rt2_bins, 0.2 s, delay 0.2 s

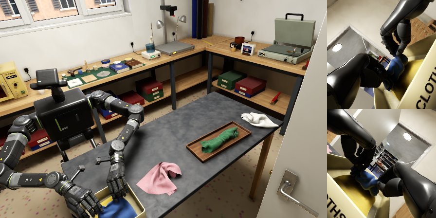R 754 -61 80, 64 24 -73, 65 34 68, 0, tips 20 48 121, 20 61 128, 5 47 122, -12 52 120, -27 50 109. L 754 31 79, 67 -14 -73, -59 49 -64, 0, tips 23 -49 121, 23 -60 127, 4 -44 121, -12 -46 119, -28 -49 109. Base. Camera 1297 -55 823, -71 46 -54, 58 81 -8

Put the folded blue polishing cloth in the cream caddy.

0 123 128 126 128 126 128 255 128 128 128 128 128 128 128 128 128 128 128 128 128 128 128 123 128 126 127 127 128 255 128 128 128 128 128 128 128 128 128 128 128 128 128 128 128 128 128 128
